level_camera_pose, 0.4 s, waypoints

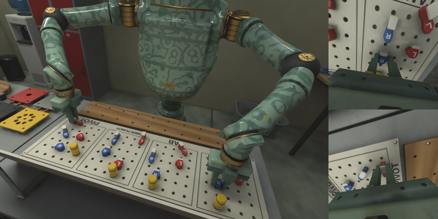R -355 459 538, 0 100 0, 25 0 97, 14. L 214 470 281, 0 100 0, 97 0 -26, 26. Base. Camera 1326, 5 58 82, 100 -8 0
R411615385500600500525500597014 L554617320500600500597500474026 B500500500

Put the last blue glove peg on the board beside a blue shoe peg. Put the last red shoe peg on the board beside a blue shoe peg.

R412615385500600500526500597036 L554618320499600500597501474039
